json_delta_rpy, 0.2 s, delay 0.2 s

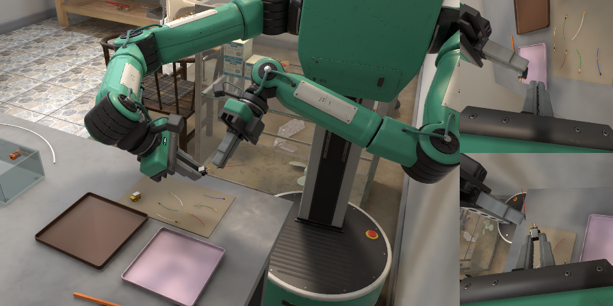R 608 -271 136, -46 55 -70, 89 32 -33, 10. L 563 -232 141, 72 -25 -65, -58 30 -76, 1. Camera 1241 -14 643, -80 -23 -56, -31 95 5

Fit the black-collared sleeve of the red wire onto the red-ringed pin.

{"right": {"position": {"x": 0.0, "y": 3.1, "z": 2.2}, "grip": 0.00}, "left": {"position": {"x": 5.5, "y": -2.6, "z": 1.8}, "rotation": {"roll": 1.7, "pitch": -5.4, "yaw": -0.2}, "grip": 0.00}}
